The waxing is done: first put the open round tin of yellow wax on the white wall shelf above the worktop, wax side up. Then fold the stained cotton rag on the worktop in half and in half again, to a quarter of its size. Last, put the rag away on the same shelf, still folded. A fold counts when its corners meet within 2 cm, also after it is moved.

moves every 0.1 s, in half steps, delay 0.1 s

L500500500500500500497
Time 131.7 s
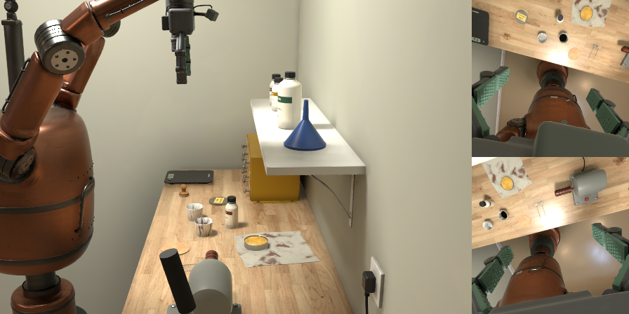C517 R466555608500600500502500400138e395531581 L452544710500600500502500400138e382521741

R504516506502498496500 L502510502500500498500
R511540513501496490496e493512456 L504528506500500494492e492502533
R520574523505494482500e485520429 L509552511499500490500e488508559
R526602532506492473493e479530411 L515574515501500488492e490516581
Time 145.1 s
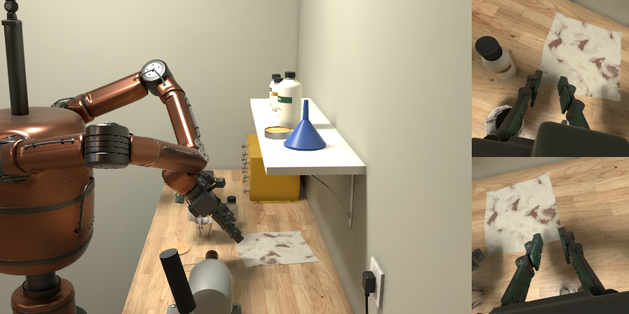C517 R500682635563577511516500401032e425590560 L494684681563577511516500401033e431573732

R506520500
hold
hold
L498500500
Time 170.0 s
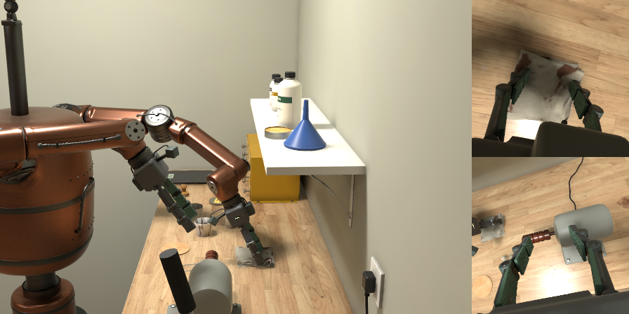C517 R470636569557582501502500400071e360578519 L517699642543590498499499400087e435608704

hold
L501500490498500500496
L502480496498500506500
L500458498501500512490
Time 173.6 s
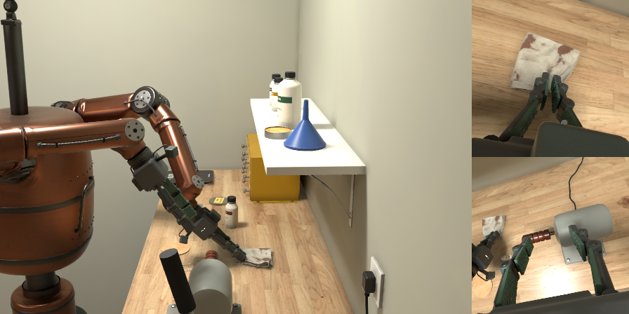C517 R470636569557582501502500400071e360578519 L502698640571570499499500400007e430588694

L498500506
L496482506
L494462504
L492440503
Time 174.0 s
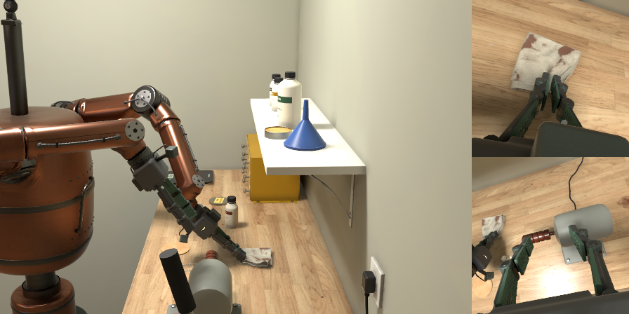C517 R470637569557582501502500400071e360578519 L502697641571571499499500400006e429586695

L492432501
L492438501
L496456502
L498476500
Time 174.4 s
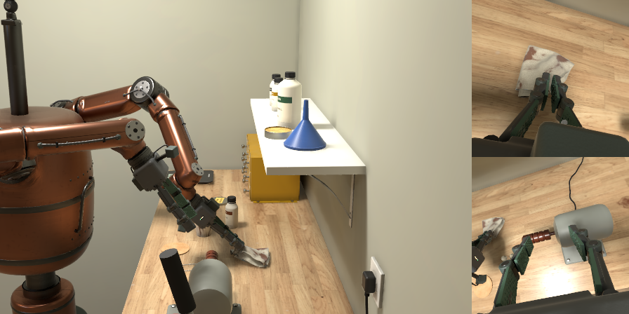C517 R470636569557582501502500400071e360578519 L501687641571571499499500400006e428578697

hold
hold
hold
hold
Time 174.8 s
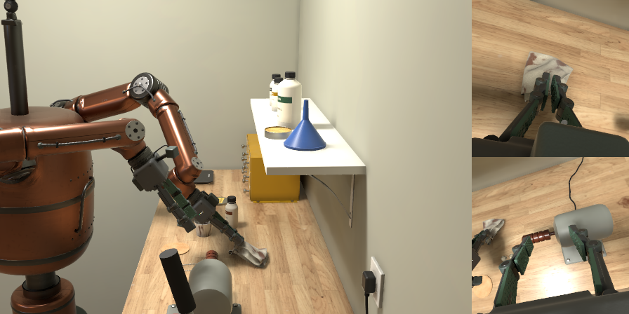C517 R470636569557582501502500400071e360578519 L501685641571571499499500400006e428578698

L494470502
L488442503
L477408512500500496500
L468394522501500492500e463408519
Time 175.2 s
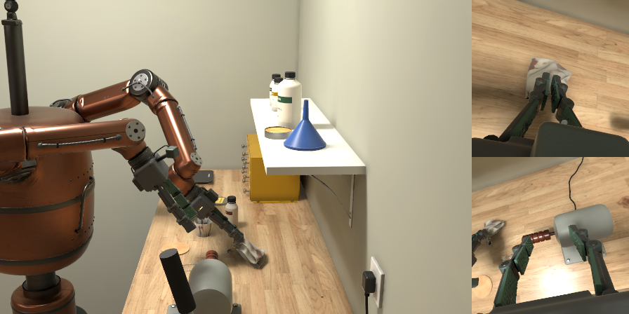C517 R470637569557582501502500400071e360578519 L499678641571571499499500400006e427572700

L459386537501498486500
L453382548501498482500
L448382556500496478500
L448380560500496476500
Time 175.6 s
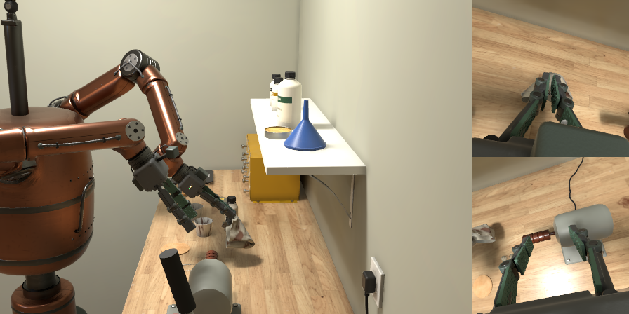C517 R470637569557582501502500400071e360578519 L492659648577564500500500400006e418555704

L450378560500496476500
L456376561500498478500e427406538
L462374561501498480500
L469374562501498482500
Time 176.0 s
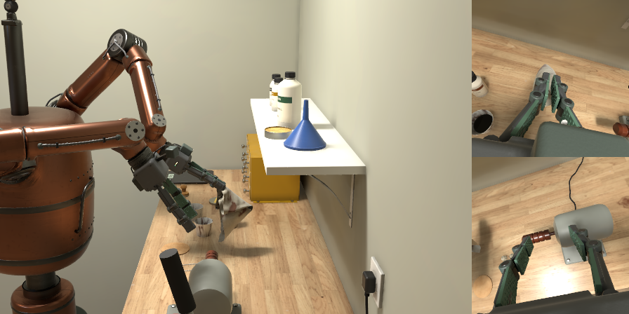C517 R470636569557582501502500400071e360578519 L485642656584554500500500400006e410543708

L475374562501496488500
L481374562
L488372561502498498500e444454614
L494372561e449466624
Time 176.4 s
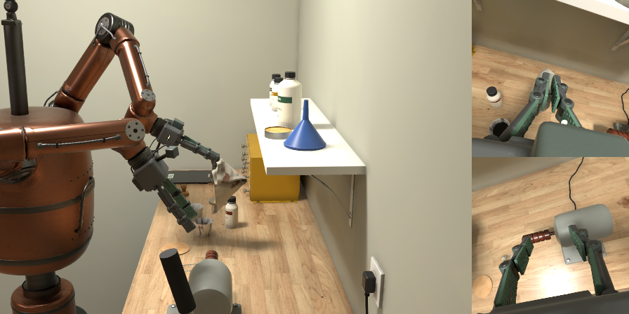C517 R470637569557582501502500400071e360578519 L481619667587549501501500400006e395528724

L499372562e460484633
L503372562e463494627
L503372562
L502370560
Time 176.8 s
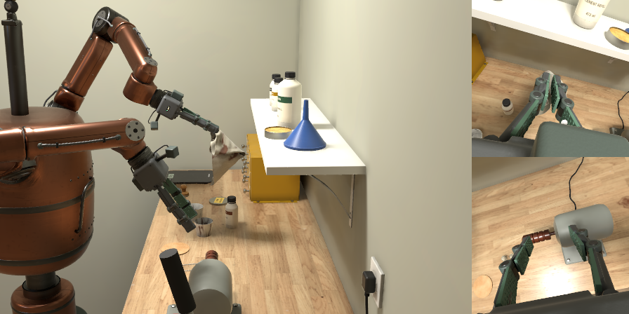C517 R470636569557582501502500400071e360578519 L481598677587549501501500400006e389526745

L504370560e459506595
L508372560e471516590
L529382560
L552394556
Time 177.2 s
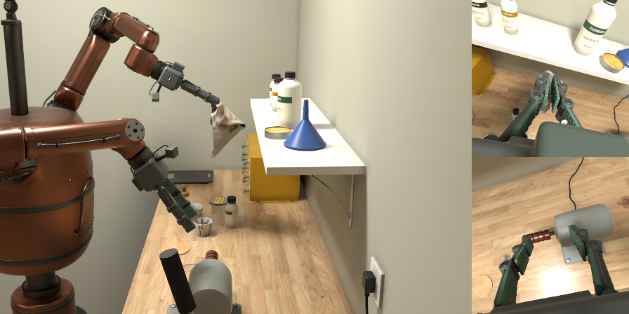C517 R470636569557582501502500400071e360578519 L482577686587549501501500400006e383528760

L587426542
L612456528
L631488514e564526471
L641504506e573530460
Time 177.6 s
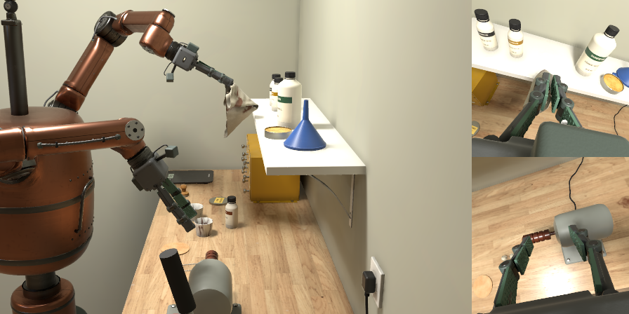C517 R470636569558582501502500400071e360578519 L498568692587549502502500400006e389532761

L641512504e577534452
L641514502
L637514502
L630516500
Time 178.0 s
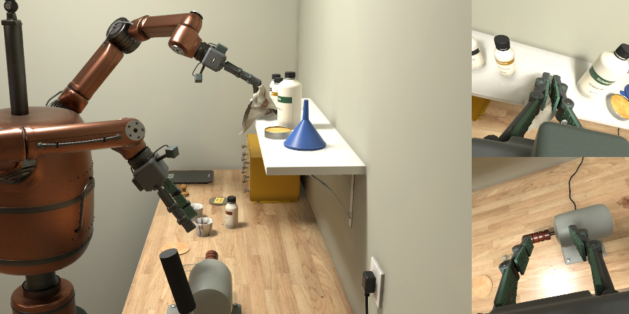C517 R470636569557582501502500400071e360578519 L521570693587550502502500400006e402538753

L610514502
L584510502
L550504500
hold
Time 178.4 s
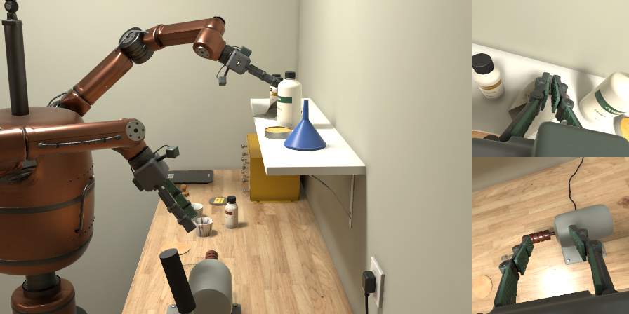C517 R470637569557582501502500400071e360578519 L536571693587550502502500400006e411544748

L506500498
hold
hold
hold
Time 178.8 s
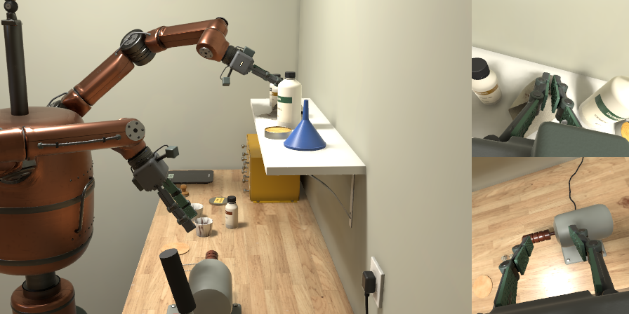C517 R470636569557582501502500400071e360578519 L538572693587549502502500400006e413546746

hold
L512500493
L523502486
L535504479
L539506479
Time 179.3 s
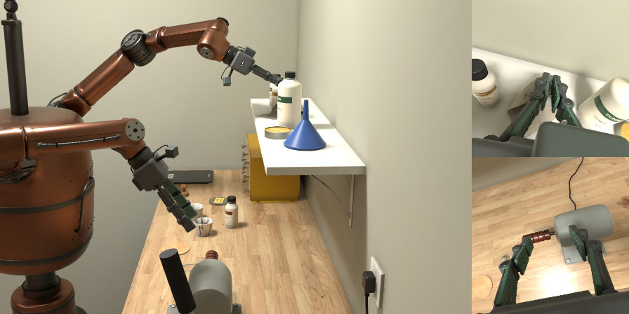C517 R470636569557582501502500400071e360578519 L540572692587549502502500400006e415547743

L539504479
L533502482
L523502486
hold
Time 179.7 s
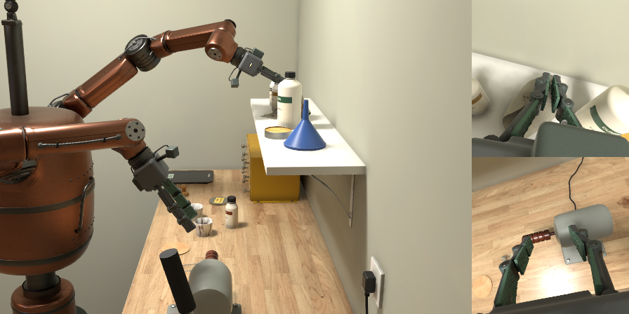C517 R470636569557582501502500400071e360578519 L546573688587549502502500400006e419551737

hold
hold
hold
hold
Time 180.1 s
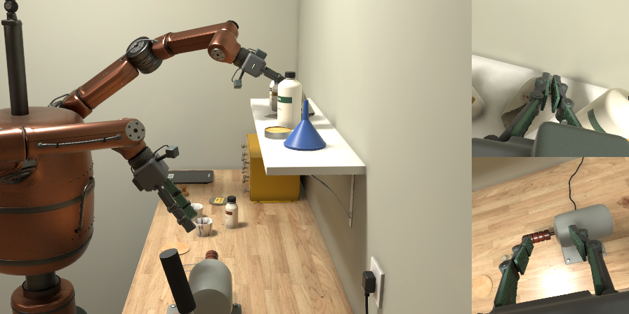C517 R470636569557582501502500400071e360578519 L547573687587549502502500400006e419552737

L498478500500486498500
L494460498500474496500
L492452499500462496500
L492460499502458496500
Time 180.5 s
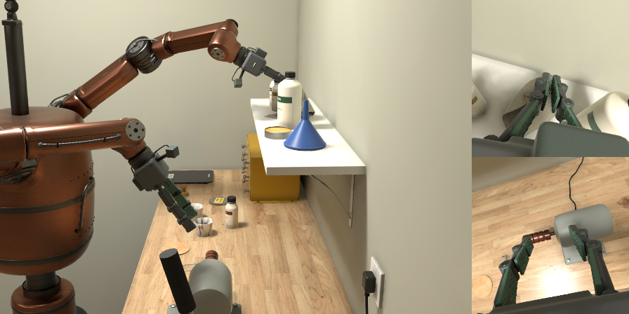C517 R470636569557582501502500400071e360578519 L547569688587548508510500400006e419550730

L496480502502454496500
L501496508502454496500
L503514510500462498500
L505526512500472500500
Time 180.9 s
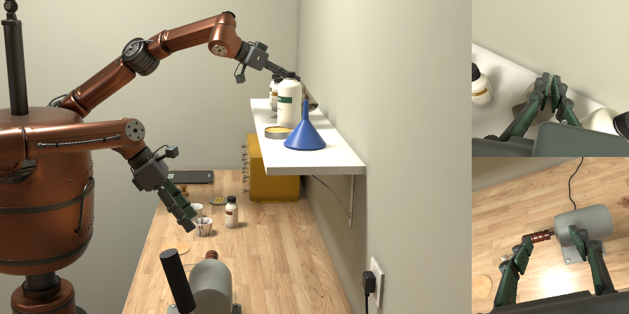C517 R470636569557582501502500400071e360578519 L546566688583546530534500406006e420554713

L507536514
L509540515
L507532512500498500500
hold
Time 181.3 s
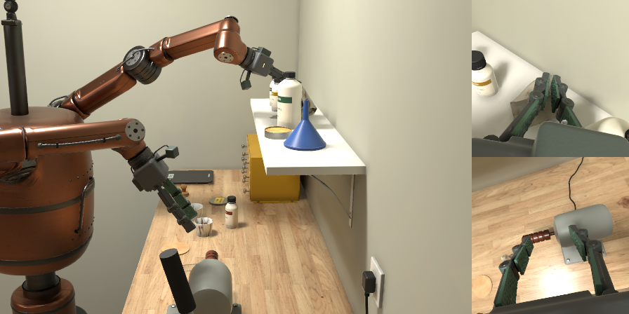C517 R470636569557582501502500400071e360578519 L548572690580546537542500409006e422558710

hold
L498500500
hold
hold
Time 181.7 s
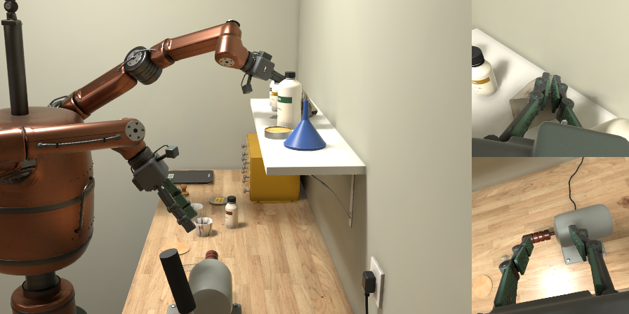C517 R470636569557582501502500400071e360578519 L548573690580546537542500409006e422558711

L494508506498514504500
L487514509499530508500
L479520514497542510500
L475522516495548512500e478460632
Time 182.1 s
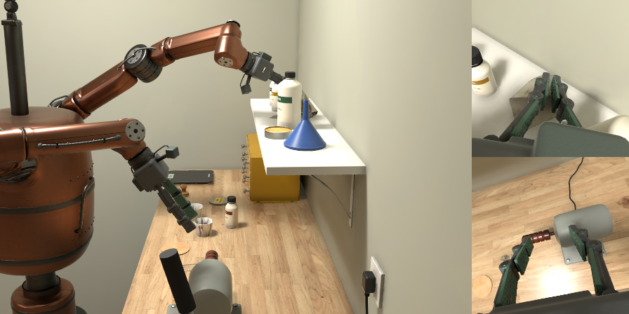C517 R470637569557582501502500400071e360578519 L547575691582548530534501406006e420553722

L475524516497548512500e481480626
L479524512497548512500e485496617
L479522512499548512500
L481520515499548512500
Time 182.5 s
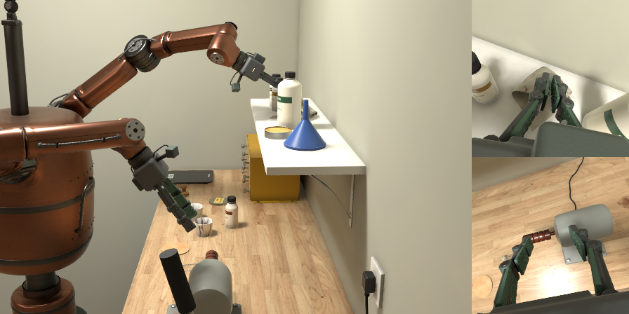C517 R470637569557582501502500400071e360578519 L543579693584554507508501400006e418551741

L481518517501548512500
L481518517501548512500
L481518513501548512500
L483516513501546510500e519572571
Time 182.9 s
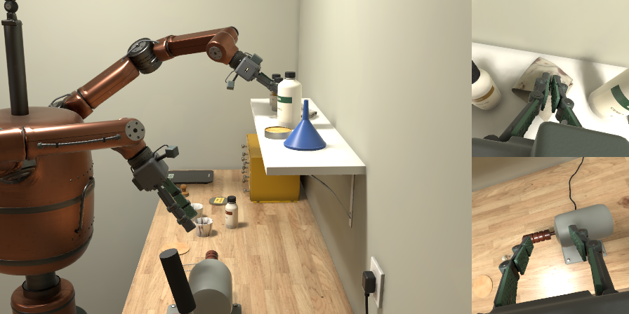C517 R470636569557582501502500400071e360578519 L540582695579560486482501402006e418557756

L489512513501534508490e520564549
Le514546529
L498502506
hold
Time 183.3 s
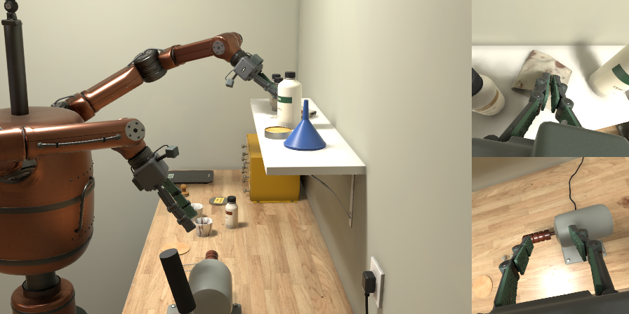C517 R470636569557582501502500400071e360578519 L539584698572563472464500407005e420565762

hold
hold
hold
hold
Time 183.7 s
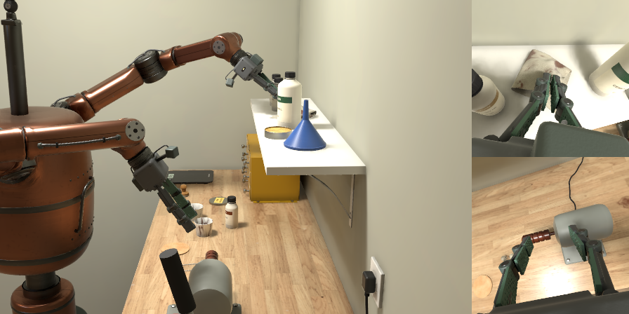C517 R470637569557582501502500400071e360578519 L538584697572563472464500407004e420565762

hold
hold
hold
hold
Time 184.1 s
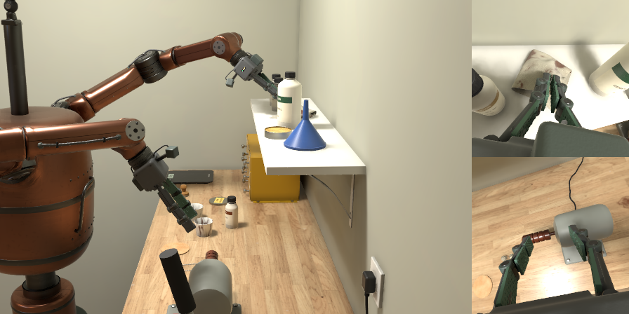C517 R470636569557582501502500400071e360578519 L539584697572563472464500407004e420565762

L504484504510492493500
L506468506517482489500
L511456509527476486500
L511454513531474486500
L512462521535476489500
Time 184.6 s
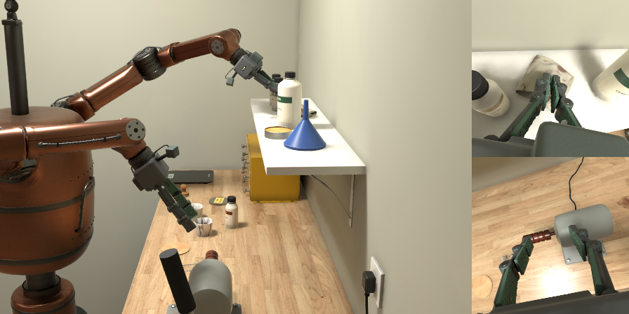C517 R470636569557582501502500400071e360578519 L540579698578561485473511404004e419558756

L514474525538480493500
L512482529542482497500
L512486529540484497500
L508490521530488498500
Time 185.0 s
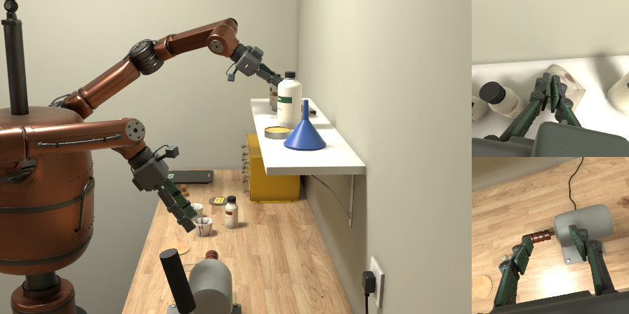C517 R470636569557582501502500400071e360578519 L542575701581559504483529406004e419554748

hold
hold
hold
hold
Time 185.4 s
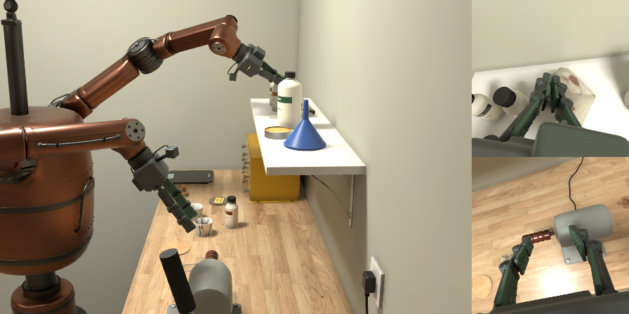C517 R470636569557582501502500400071e360578519 L543574704581557515488541410004e419553742

hold
hold
hold
hold
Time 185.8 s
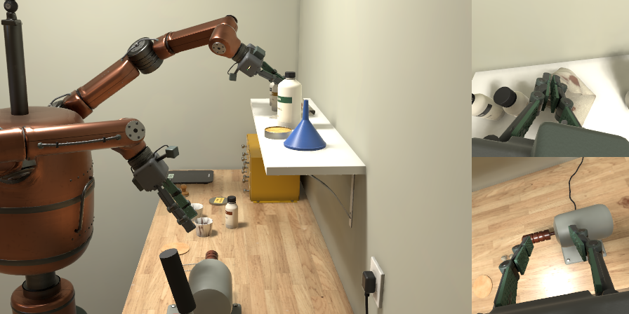C517 R470636569557582501502500400071e360578519 L543574704581557515488541409004e419553742

L505512514
L508526521
L506540522496500500500
L499546508488502501500
L487538489476508502500
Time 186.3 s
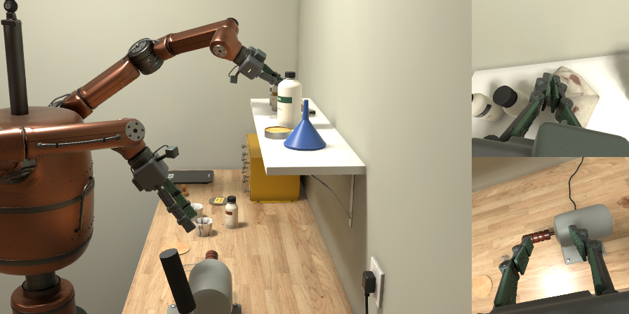C517 R470637569557582501502500400071e360578519 L544578707581557515488540409004e420554746

L478528472466516505500
L473518466460522507500
L475516466456524507500
L478514470457524509500
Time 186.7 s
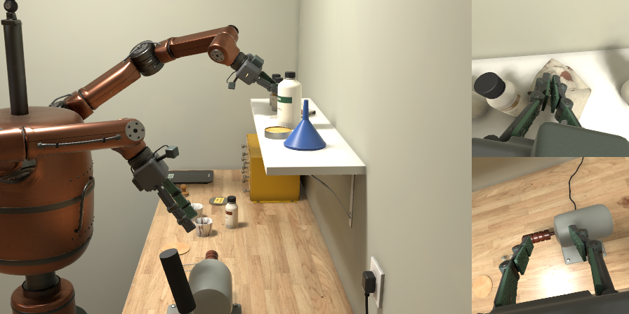C517 R470636569557582501502500400071e360578519 L541583702580560498480523405004e419558756

L480512471459524511500
L485506481471518508500
hold
hold
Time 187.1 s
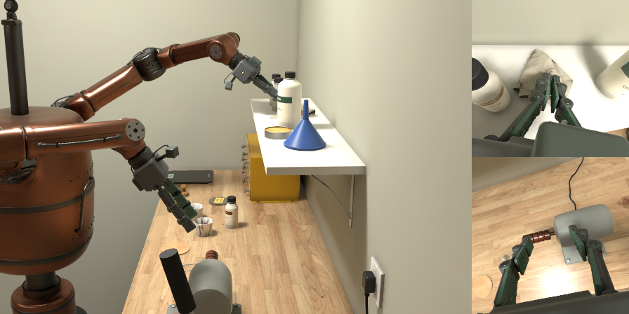C517 R470636569557582501502500400071e360578519 L538585698575562476468502405004e419564764

hold
hold
hold
hold
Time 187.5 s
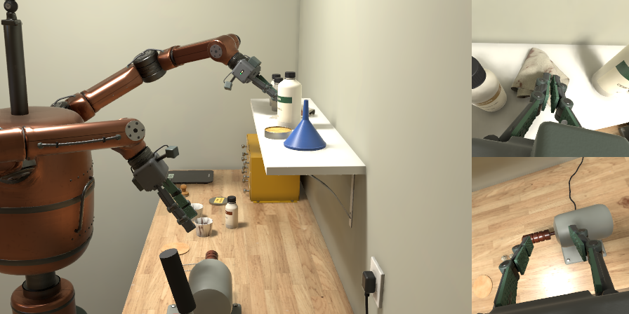C517 R470636569557582501502500400071e360578519 L538585698575562475467501405004e419564764

L500500500498500500500
hold
hold
L496500500
L484504499500504500500
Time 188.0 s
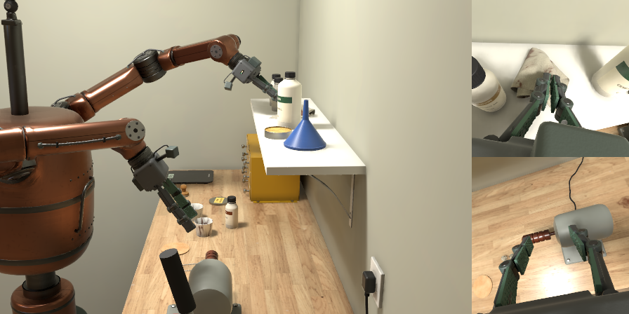C517 R470636569557582501502500400071e360578519 L538585698575561474468500405004e419564764

L470508496500508500500
L462512495500512500500
L460512495500512500500
L472510496500510502500
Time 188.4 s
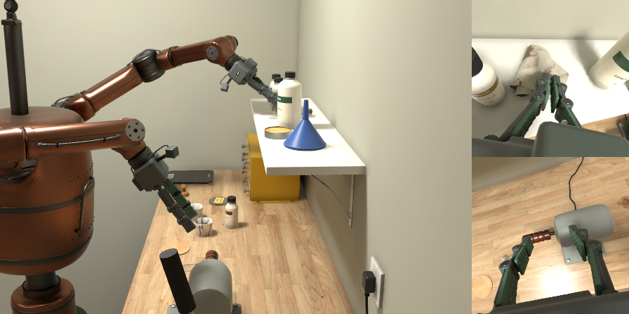C517 R470636569557582501502500400071e360578519 L533587697574561471463500407004e417565769

L484504497
hold
L498500500500500500500
hold
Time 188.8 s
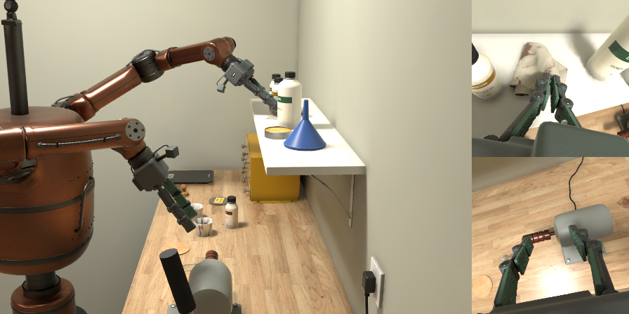C517 R470637569557582501502500400071e360578519 L531588697572562469461500408004e416565770

hold
hold
L498498502488490505500e496494500
L496500502477480510500
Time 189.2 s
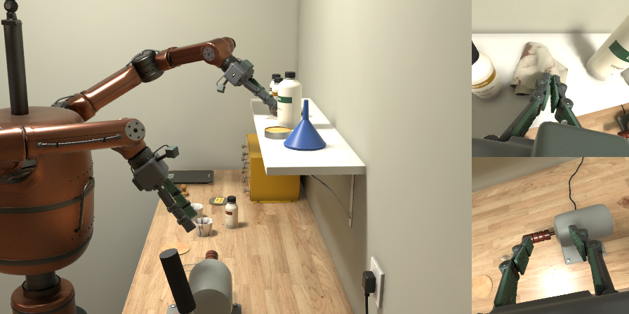C517 R470636569557582501502500400071e360578519 L531588697573562470462499408004e416565770

L494500504467472514500
L494500506463470515500
L494500506461470515500
L496502506463470515500
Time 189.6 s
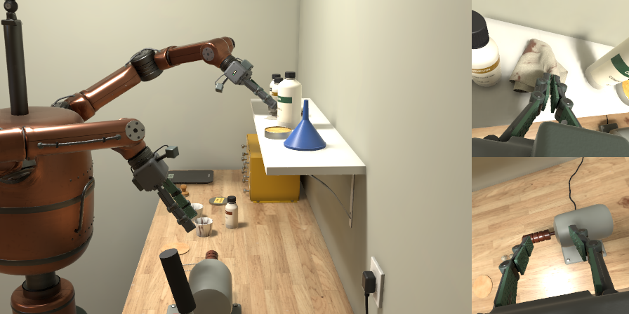C517 R470636569557582501502500400071e360578519 L530588698573561469478479405004e415564771

L494506506475478512500
L495512508489488509500
L495516510504500504500
L495522512514506501500
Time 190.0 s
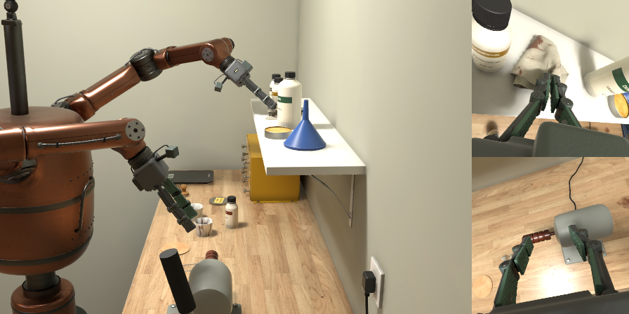C517 R470636569557582501502500400071e360578519 L529589699572562470488468406004e415564772

L497518510514508501500
hold
hold
hold
